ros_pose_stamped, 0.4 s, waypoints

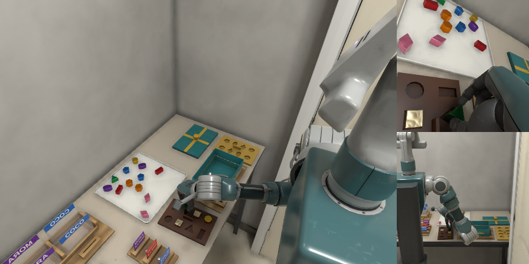R 401 -207 844, 0 0 -100, 85 -52 0, 11, tips 15 28 124, 16 65 126, 6 45 65, -10 42 58, -22 41 53. Base. Camera 170 287 1628, 29 -72 -63, -92 -40 4
pose: {position: {x: 0.4012, y: -0.2070, z: 0.8439}, orientation: {x: -0.873, y: -0.488, z: 0.001, w: 0.000}}
gripper: {position: 0.0114}
thumb: {thumb_x: 0.0152, thumb_y: 0.0284, thumb_z: 0.1244}
index: {index_x: 0.0157, index_y: 0.0651, index_z: 0.1255}
middle: {middle_x: 0.0065, middle_y: 0.0446, middle_z: 0.0649}
ring: {ring_x: -0.0103, ring_y: 0.0419, ring_z: 0.0583}
little: {little_x: -0.0216, little_y: 0.0413, little_z: 0.0527}
base: {forward: 0.0000, left: 0.0000, turn_left: 0.000}

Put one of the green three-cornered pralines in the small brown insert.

pose: {position: {x: 0.4012, y: -0.2071, z: 0.8386}, orientation: {x: -0.877, y: -0.481, z: 0.002, w: 0.000}}
gripper: {position: 0.0000}
thumb: {thumb_x: 0.0172, thumb_y: 0.0344, thumb_z: 0.1224}
index: {index_x: 0.0159, index_y: 0.0598, index_z: 0.1236}
middle: {middle_x: 0.0065, middle_y: 0.0447, middle_z: 0.0650}
ring: {ring_x: -0.0105, ring_y: 0.0420, ring_z: 0.0583}
little: {little_x: -0.0213, little_y: 0.0414, little_z: 0.0526}
base: {forward: 0.0000, left: -0.0003, turn_left: 0.000}
